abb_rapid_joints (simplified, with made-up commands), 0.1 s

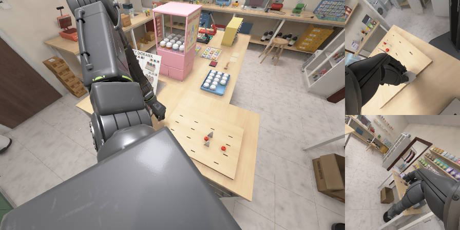R joints 12 103 14 123 78 -57 44, 481 -350 1312, 38 0 -92, 92 0 38, 81, tips 13 -10 103, 18 89 104, 3 90 105, -11 90 102, -24 88 86. L joints -22 122 -52 119 31 25 14, 233 425 926, 0 11 -99, -42 90 10, 0, tips 13 -34 105, 20 -47 106, 6 -45 106, -8 -35 50, -18 -34 45. Torso joints 812. Base. Head 57 54. Camera 93 62 1473, 32 50 -80, 84 -55 0
T_ROB_R: MoveAbsJ [12.0,103.5,14.3,122.9,78.1,-56.7,43.8], v10, fine, tool0;
T_ROB_R: g_MoveTo 80.6;
T_ROB_R: Set_thumb [12.6,-10.4,103.3];
T_ROB_R: Set_index [17.7,89.0,104.3];
T_ROB_R: Set_middle [3.3,89.6,105.3];
T_ROB_R: Set_ring [-10.5,89.9,102.2];
T_ROB_R: Set_little [-23.7,87.9,85.7];
T_ROB_L: MoveAbsJ [-22.4,121.9,-52.0,118.6,31.0,25.5,14.2], v10, fine, tool0;
T_ROB_L: g_MoveTo 0.1;
T_ROB_L: Set_thumb [13.1,-33.5,105.0];
T_ROB_L: Set_index [19.8,-47.3,105.6];
T_ROB_L: Set_middle [5.7,-45.2,105.7];
T_ROB_L: Set_ring [-8.4,-34.6,49.9];
T_ROB_L: Set_little [-18.3,-33.8,44.9];
Set_torso [812.3];
Set_base [0.0,0.0,0.0];
Set_head [56.9,53.5];

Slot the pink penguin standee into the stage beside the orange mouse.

T_ROB_R: Set_thumb [12.5,-10.3,103.3];
T_ROB_R: Set_ring [-10.6,89.9,102.2];
T_ROB_L: MoveAbsJ [-29.3,123.0,-52.7,109.9,16.2,39.2,6.1], v400, fine, tool0;
T_ROB_L: g_MoveTo 0.0;
T_ROB_L: Set_thumb [13.7,-41.6,102.4];
T_ROB_L: Set_index [19.2,-44.0,104.5];
T_ROB_L: Set_middle [5.3,-40.1,103.3];
T_ROB_L: Set_ring [-8.4,-34.7,49.8];
T_ROB_L: Set_little [-18.1,-33.9,44.8];
Set_head [56.8,53.5];
